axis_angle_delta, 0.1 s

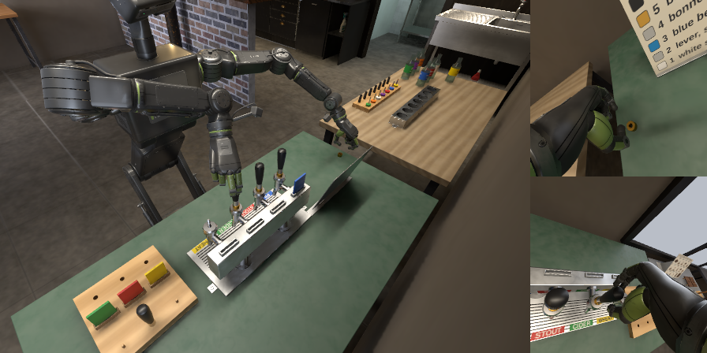R 489 -51 1067, 0 0 -100, 86 -52 -1, 36, tips 15 21 124, 24 72 126, 7 72 125, -9 40 62, -22 40 56. L 493 609 852, 0 -1 -100, -98 -21 0, 19, tips 17 -23 106, 17 -70 108, 6 -43 74, -10 -40 66, -22 -39 60. Base. Camera 903 -372 1590, -49 54 -69, 71 70 3

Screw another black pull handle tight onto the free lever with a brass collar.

right position: 0.0 0.0 0.0; rotation: 0.01 -0.02 1.00 27.1; gripper: 3.3; thumb: 0.0 0.3 0.0; index: 0.0 -0.3 0.0; middle: 0.0 -0.2 0.0; ring: -0.1 0.1 0.3; little: 0.0 0.0 0.2
left position: 0.0 0.0 0.0; gripper: 1.9; thumb: 0.0 0.0 0.0; index: 0.0 0.0 0.0; middle: 0.0 0.0 0.0; ring: 0.0 0.0 0.0; little: 0.0 0.0 -0.1
base: 0.0 0.0 0.0
